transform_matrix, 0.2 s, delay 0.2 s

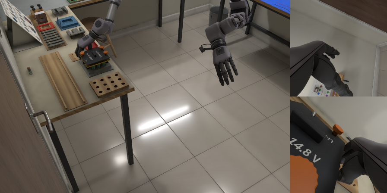R 249 -530 827, 13 -20 -97, 77 -60 23, 31, tips 15 24 124, 23 70 125, 5 70 125, -11 40 67, -27 38 60. L 480 332 1040, 34 53 -78, -92 2 -39, 96, tips 15 12 123, 26 -105 124, 5 -106 125, -16 -106 122, -40 -102 103. Base. Camera 1427 305 1778, -68 -25 -69, -32 95 -2
right matrix: 0.627 0.769 0.127 0.249 0.775 -0.598 -0.203 -0.530 -0.080 0.226 -0.971 0.827; gripper: 0.031; thumb: 0.015 0.024 0.124; index: 0.023 0.070 0.125; middle: 0.005 0.070 0.125; ring: -0.011 0.040 0.067; little: -0.027 0.038 0.060
left matrix: 0.188 -0.922 0.338 0.480 -0.849 0.021 0.529 0.332 -0.495 -0.386 -0.779 1.040; gripper: 0.096; thumb: 0.015 0.012 0.123; index: 0.026 -0.105 0.124; middle: 0.005 -0.106 0.125; ring: -0.016 -0.106 0.122; little: -0.040 -0.102 0.103
base: 0.000 0.000 0.000

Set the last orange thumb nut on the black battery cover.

right matrix: 0.627 0.769 0.127 0.249 0.775 -0.599 -0.201 -0.529 -0.078 0.225 -0.971 0.823; index: 0.022 0.070 0.126
left matrix: 0.188 -0.922 0.338 0.480 -0.849 0.021 0.528 0.332 -0.494 -0.386 -0.779 1.040
